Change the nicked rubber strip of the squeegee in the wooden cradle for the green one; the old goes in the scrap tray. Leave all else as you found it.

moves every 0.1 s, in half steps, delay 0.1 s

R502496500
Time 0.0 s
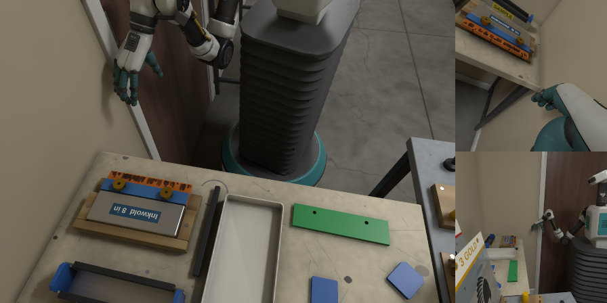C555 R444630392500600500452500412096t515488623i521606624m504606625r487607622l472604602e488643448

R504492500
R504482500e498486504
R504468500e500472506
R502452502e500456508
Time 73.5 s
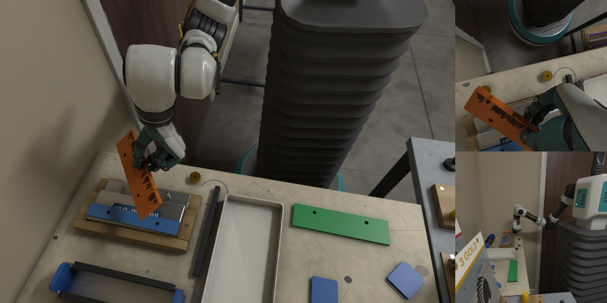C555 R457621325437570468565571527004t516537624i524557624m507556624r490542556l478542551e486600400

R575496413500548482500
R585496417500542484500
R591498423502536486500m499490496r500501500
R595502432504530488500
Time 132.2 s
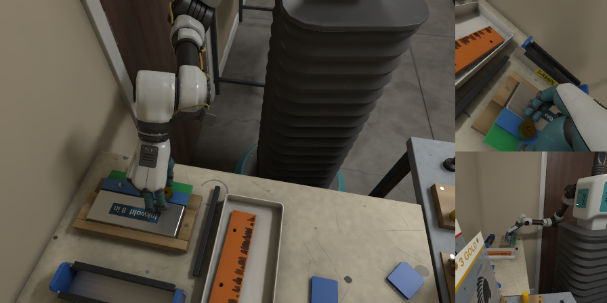C555 R464639320500600501489500401038t515521624i524573625m506573625r490541565l479539558e476597424

R502496500500420498500
R502496500498434498500
R502496500498458500500
hold
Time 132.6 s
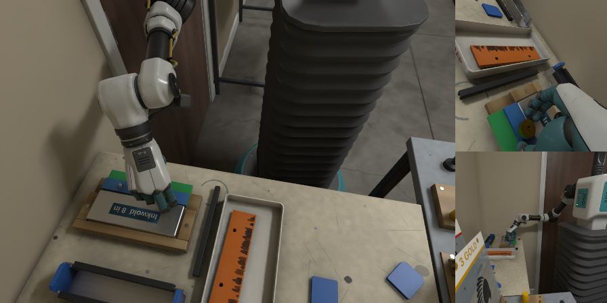C555 R464639320500600500538500408038t515521624i524573625m506573625r490541566l479539560e465588421

hold
hold
R502498500500502500500t500504500i500495500m500495500
R502498500
R502498500500504500500t500504500i500495500m500495500
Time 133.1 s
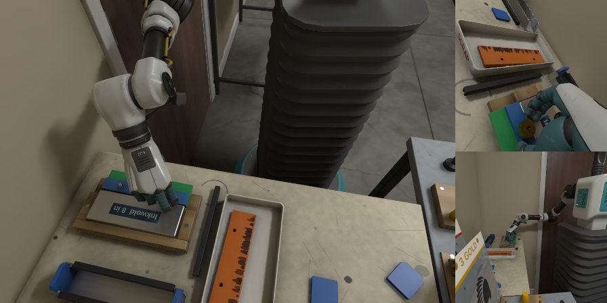C555 R464639320500600500542500409036t515521624i524572625m506572625r490541566l479539560e464587420

Rt500503500i500495500m500495500
R504496500500504500500t500503500i500495500m500495500
Rt500503500i500495500m500495500
R502498500500504500500t500504500i500495500m500495500
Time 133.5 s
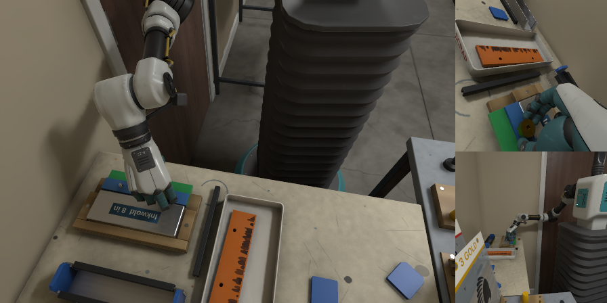C555 R464639320500600500540500408024t515526624i524565626m506565625r490541566l479539560e465587421

R502498502500506500500t500499500i500499500m500495500
R502498502500518500500t500501500i499498500m500499500
R502498502502536500500t501512497i499493498m500495497r500500499l500501499
R502498502502558500500t503523493i498488496m500491495r500500497l501500497
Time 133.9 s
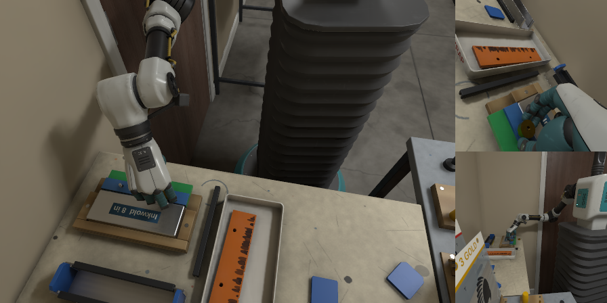C555 R464639320500600500534500406022t514526624i524563626m506562626r490541566l479539560e465587422

R502498502500576500500t504529490i498486495m499487494l501500497
R502498500500584502500t506527490m499486493r500500497l501501497
R500496500500586502500t508527490i497486495m499484493r500500497l501501497
R500496498500576502500
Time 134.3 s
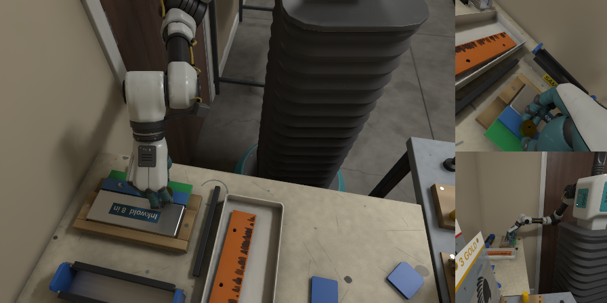C555 R465639321501600500489500401016t510530623i525561625m506562625r490541563l479539556e473595425

R498496500500564502500t512525491r500500497l500500498
R498496500500540502500t515526491l500500498
Rt518526491i497489496r500501497l500500498
hold
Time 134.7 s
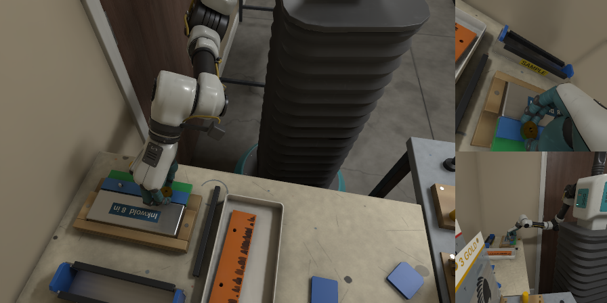C555 R465639320500600500449500414015t505530623i525559625m507562625r490541560l479540553e486603421

Rt518527490r500501498l500501499
Ri496487494r500501498l500501499
Rt508514496i498493497m499493497r500500499
Rt499500500i500499500m500500501r500500501l500499501
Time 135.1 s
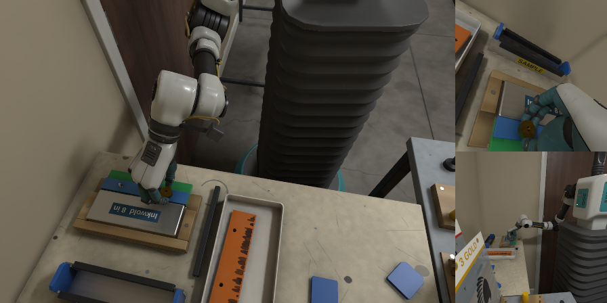C555 R464639321500600500448500414016t510530624i525560625m507560625r490542557l479541552e486603421

Rt499498500i501501500m500502500l500499501
Rt500496500i500503500m500504500r500500501
Rt502491500i500511500m500511499r500500502l500500502
Rt505490500i499513499m500512499r500500503l501498503
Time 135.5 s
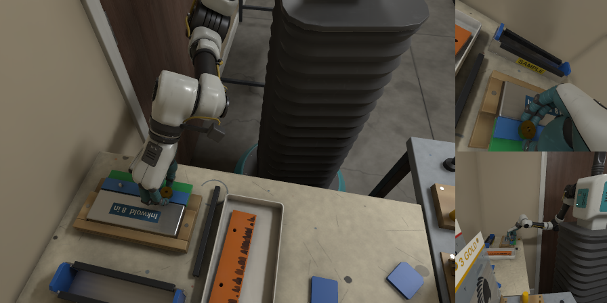C555 R464639321500600500448500415021t508527624i526562625m507563625r490542558l478540552e486603421

Rt505495501i499509500m500508500r500500504l501499505
Ri499503500r500500504
R500486500t502501500l500501503
R498466502500502500500i499499500m500499500r499500502l500500502
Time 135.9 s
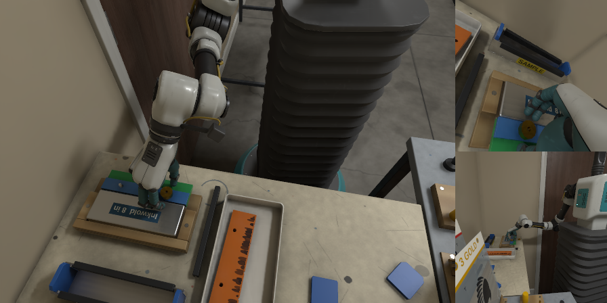C555 R465639321500600500448500415040t513519624i524574625m507574625r490541562l479539557e486603421

R486460514500516500500r500500502
R467472533500538500500t501500500l500500501
R447490555502558500500r500499501
R435500567500572500500r500499501
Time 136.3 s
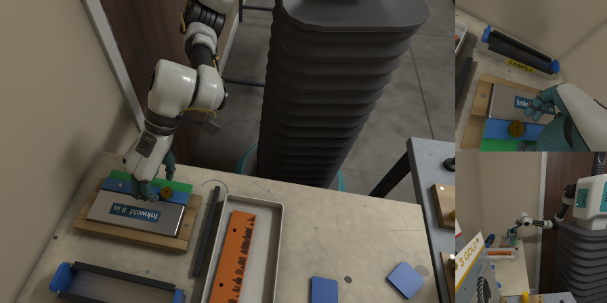C555 R461634323500600500439500421039t514520624i524573625m507573625r490541565l479539559e482601422

R429504571500578500500
R427506573500580500500
R435512563502572500500
R451520547502556502500
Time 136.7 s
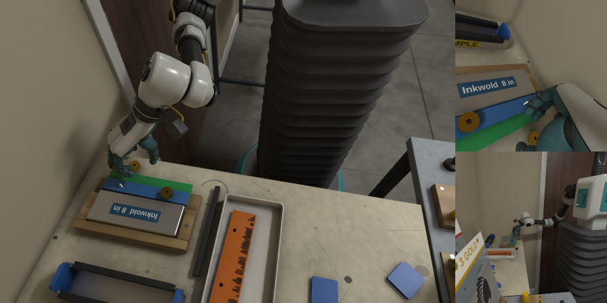C555 R448635337501600499408500461039t515520624i524573625m507573625r490540566l478539559e475597427

R470532530502536502500
R486536516
R496532506500506500500
hold
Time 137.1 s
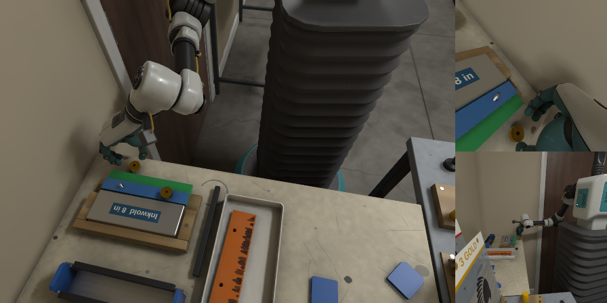C555 R440640344500600500401500488039t515520624i524573625m507573625r490540566l478539559e475596428

hold
hold
R504510498
R506522498
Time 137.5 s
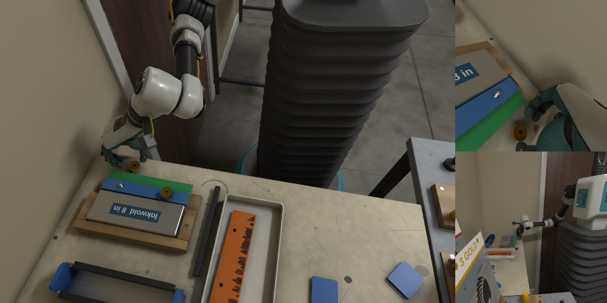C555 R440643344500600500401500488039t515520624i524573625m507573625r490540566l478539559e476597428

R508528498
R506524498
R506514498
hold
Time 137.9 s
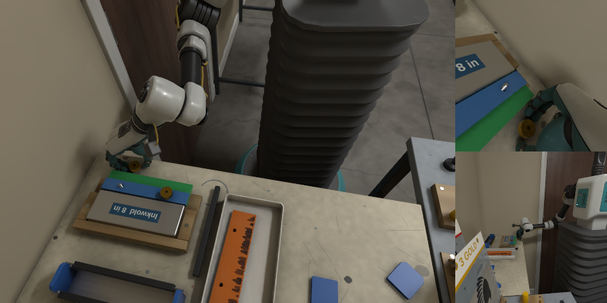C555 R441649344500600500401500488039t515520624i524573625m507573625r490540566l478539559e480600427

R502498500
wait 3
Rt500504500i500495500m500495500
hold
Rt500504500i500495500m500495500
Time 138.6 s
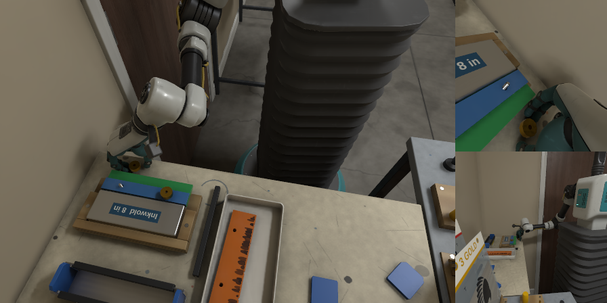C555 R441649344500600500401500488034t515522624i524571625m507571625r490540566l478539559e480600427

Rt500504500i500495500m500495500
Ri500495500m500495500
Rt500503500i500495500m500495500
Rt500504500i500495500m500495500
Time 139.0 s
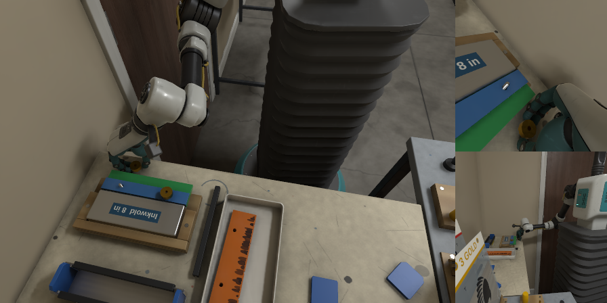C555 R441649344500600500401500488025t515525624i524565625m507565625r490540566l478539559e480600427

Rt500504500i500495500m500495500
Rt500499500i500497500m499500500
Rt500507499i499497499m499497499
Rt501514497i499495498m499495498r500500497l501500498
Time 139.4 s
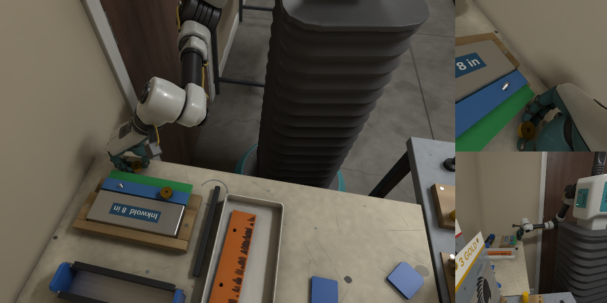C555 R441649344500600500401500488022t515525625i524562626m506562626r490540566l478539559e480600427

Rt502519494i499493497m500492496
Rt502518495r500500497l501500497
R500492498t501518495i499490497m500491496r500500497
R500470498t501517495l501500497
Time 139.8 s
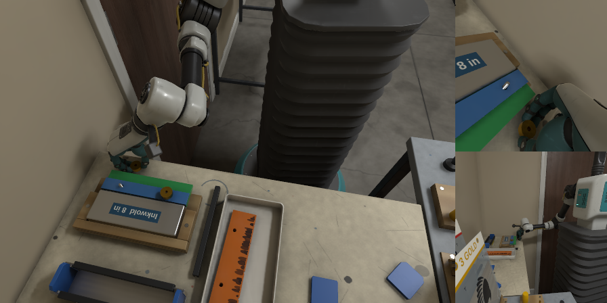C555 R441649344500600500401500488018t515528624i524562625m506561625r490540563l479539557e480600427

R502446498r500500497
R502430498500498500500r500500497l500500498
R502430498502494500500t502517495l500500498
R500450492502480500500r500501497
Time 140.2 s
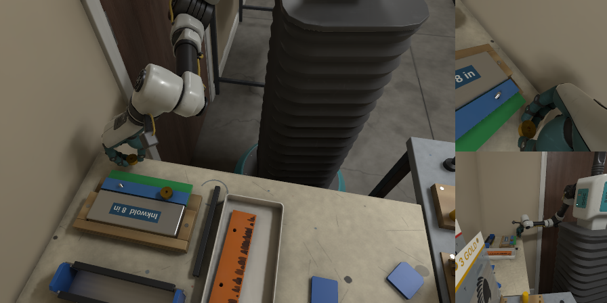C555 R441639344500600500401500487018t515528624i525561625m506561625r491540559l479539554e476597428

R500474488500466500500
R500492484500458500500l500501499
R500494482500454500500
R500496482500452500500i497491497m500491497r499501499l500501499
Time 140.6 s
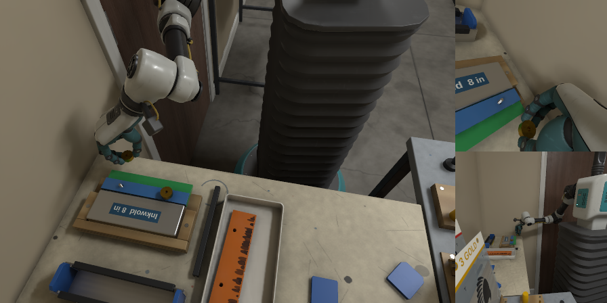C555 R440635341500600500406500466018t515528624i525561625m506561625r491541557l479540552e468590431

R500496482500450500500
R500498482500450498500
R498498482500452498500r500502499l500501499
R498498484498452500500
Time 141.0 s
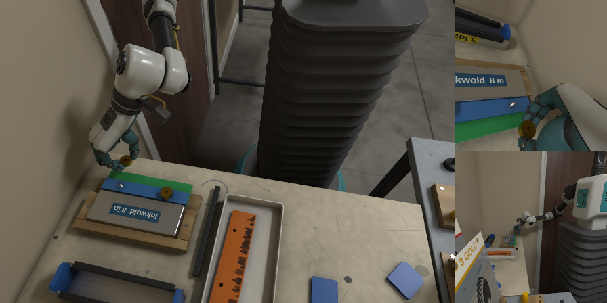C555 R440635338500600501423501436018t515528624i524561625m507561625r490542556l479540551e460581434

R500498482498452500500
R500498482500452500500
R498496482500452500500
R498496482500452500500
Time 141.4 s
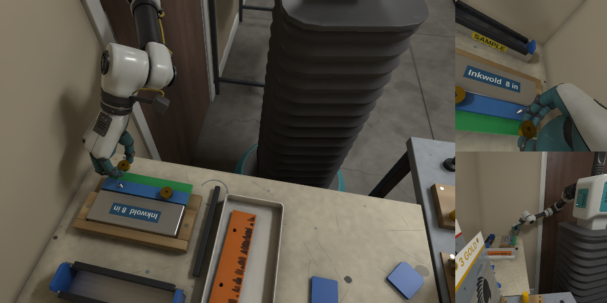C555 R439635335500600501448501415018t515528624i524561625m507561625r490543556l478541551e453570435

R498498482498452500500
R500498482498452500500
R498498482500452500500
R498496482500452500500
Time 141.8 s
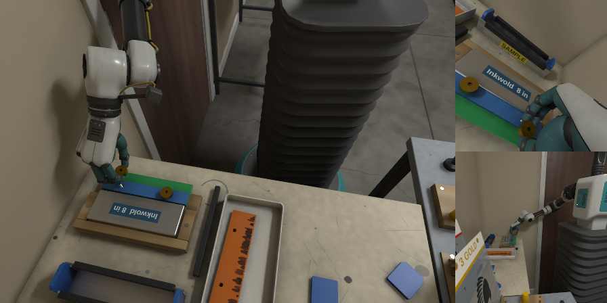C555 R439635331500600500478500402018t515528624i524561625m507561625r490543556l478541551e450565433

R498496484500452500500
R498498484500450500500
R500498484500452500500
R502498484500456500500
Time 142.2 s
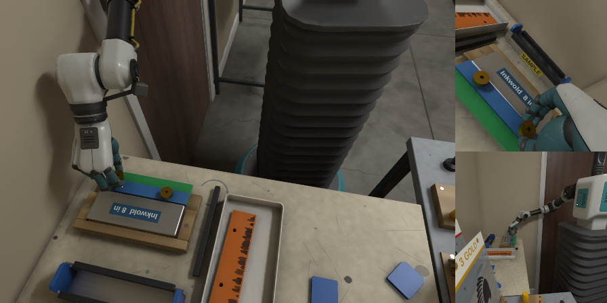C555 R438635328500600501510500401018t515528624i524561625m507561625r490543556l478541551e450565428

R502496486500462500500
R502496492500476500500
R504496498
R504496502500498502500
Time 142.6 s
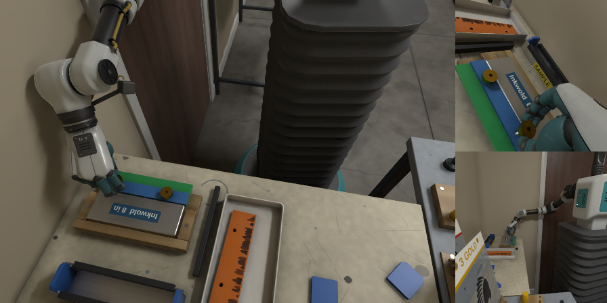C555 R438635325501600500531500405018t515528624i524561625m507561625r490543556l478541551e452570422

hold
hold
R502502502500500500500
R502510504
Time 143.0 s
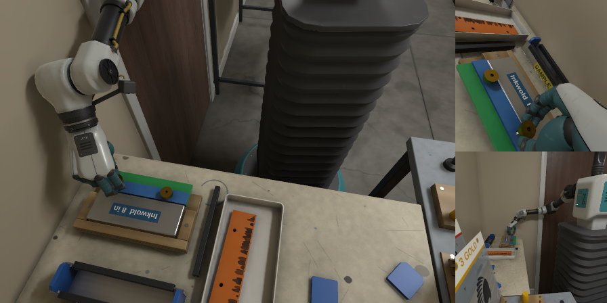C555 R438635326500600500532500405018t515528624i524561625m507561625r490543556l478541551e452569422

R502514504
R502514502500504500500
R502510502500520500500
R502502502500542502500
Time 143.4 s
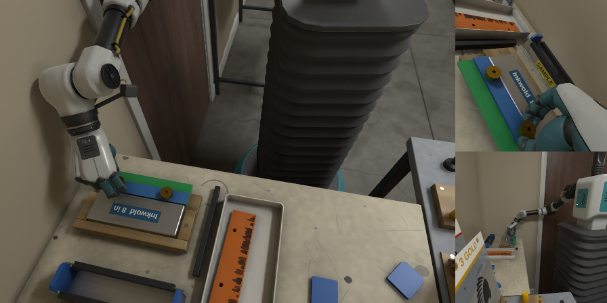C555 R438638326500600500530500405018t515528624i524562625m507561625r490543556l478541551e453571422

R502498502500558502500
R502498502500566500500
R502498502500574500500
R502498500500580500500
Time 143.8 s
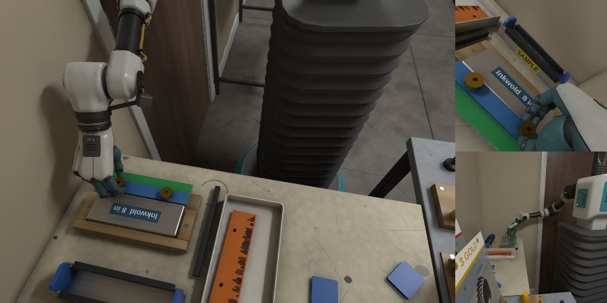C555 R438638326500600500492500400018t515528624i524562625m507561625r490543556l478541551e454574427

R502498500500578502500
R502498500500570502500
R502498500500548500500
R502498500500522500500
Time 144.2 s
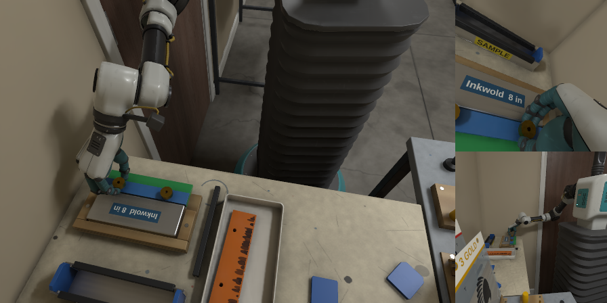C555 R437638326500600500446500416018t515528624i524561625m507561625r490543556l478541551e463585427

hold
hold
R502498500500500500500t502512497i499493498m499494498
Rt501504499i500498499m500498499
Rt500499500i500501500m500501500
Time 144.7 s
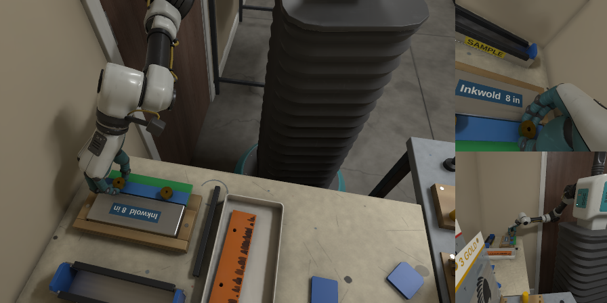C555 R437638326500600500441500419019t515528624i524562625m506561625r490543556l478541551e465587426

Rt500497500i500504500m501504500
Rt500495500i500507500m500507500
Rt500491500i500511500m500512500r500499502l501498502
R502496500t500495500i500508500m500509500r500498506l500498505
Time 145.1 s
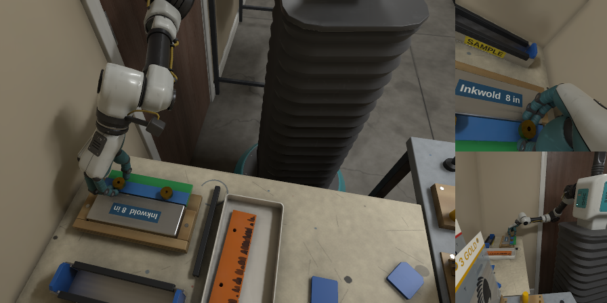C555 R437639326500600500441500419029t515523624i524567625m507567625r490543556l478541551e465587426

Rt500499500m500504500r500498504
R500496498r500498506
R496498490i500499500r500499505l500501503
R492500482r500499505
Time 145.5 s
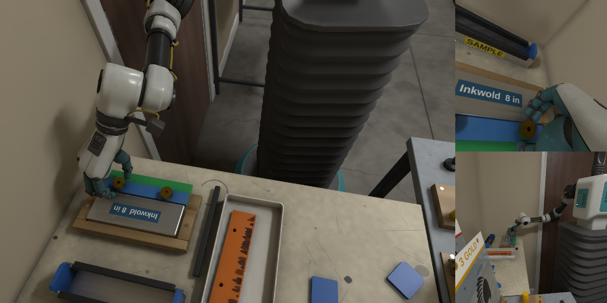C555 R437639326500600500441500419038t515521624i524573625m507573625r490540562l478539556e465587426

R502500476500498500500r500500502l501500502
R510498470500494500500r500500501l501500501
R509498466500492500500l501499502
R497496464500492502500t502506500
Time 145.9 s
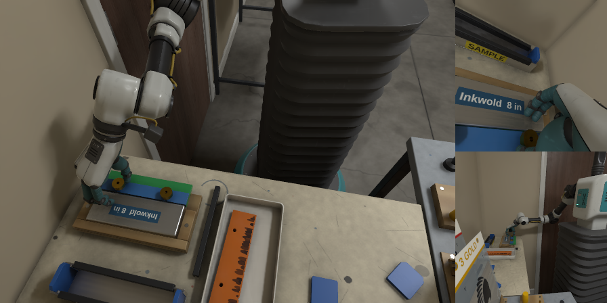C555 R437639321500600500443500418042t513515625i524572625m507573625r490540566l479540558e468590422

R480496470500492502500t502508500
R468496479500492502500t500510499
R456496503500492502500t497510499
R456498527500492502500t494507499
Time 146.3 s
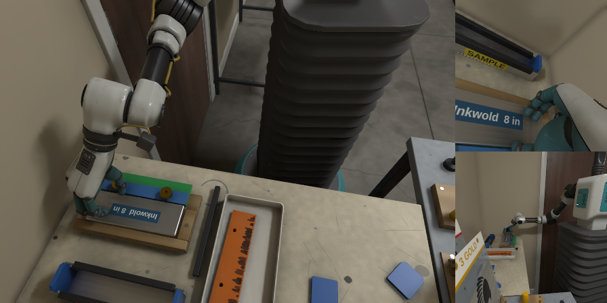C555 R434639316500600500448500415037t521521625i524572625m507573625r490540566l479539560e469591415

R479498550500492500500t492502499
R513500554500492500500t493497500
R539496533500492500500t497495501
R548496505500492500500t500494501
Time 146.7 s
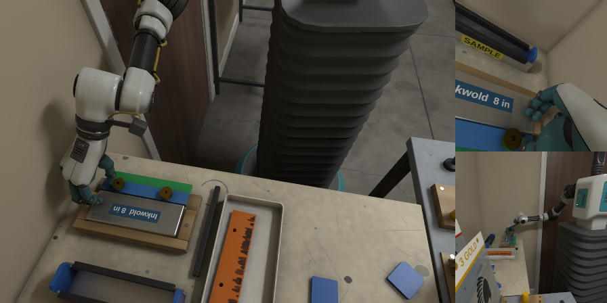C555 R431639324500600500452500412032t513526623i524572625m507573625r490540566l479539560e462584423

R542496483500492500500t502495501
R532498473500492500500t504497500
R517498466500492500500t506501500
R501496462500492500500t506504500
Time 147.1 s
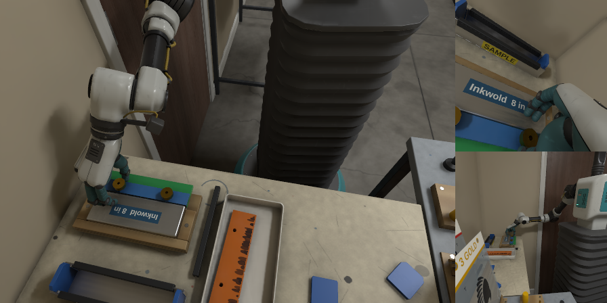C555 R438639322500600500457500410043t512515625i524572625m507573625r490540566l479539560e465587423

R485496464500492500500t505507500
R470496474500492500500t501510499
R456496495500492502500t498511499
R452496519500492502500t495508499
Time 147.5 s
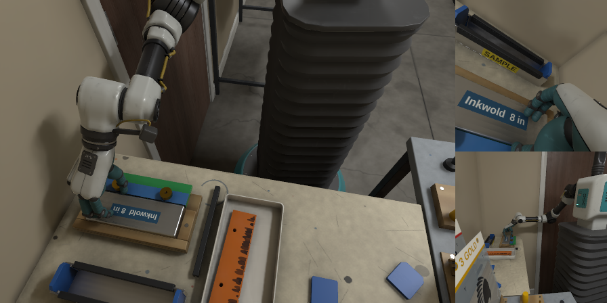C555 R436639316500600500462500408038t522519625i524572625m507573625r490540566l479539560e467589416

R471500546500492502500t492503499
R501500556500492500500t492497500
R531498539500492500500t494494501
R546496513500492500500t498494501
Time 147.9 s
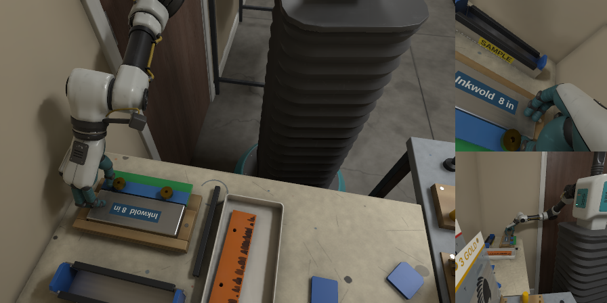C555 R432639323500600500466500406031t514527623i524572625m507573625r490540566l479539560e461582423

R546496489500492500500t499495501
R538498477500492500500t503496501
R523496466500492500500t507499501
R507498464500492500500t508503500
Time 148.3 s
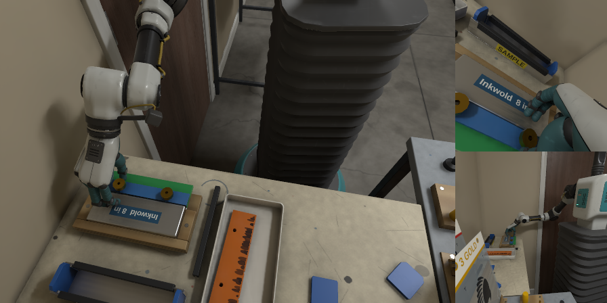C555 R439639322499600500472500404043t509515624i524572625m507573625r490540566l479539560e462584424

R491496464500492500500t507507500
R474498470500492500500t503511499
R456496485500492500500t499513499
R448496507500492502500t496511498
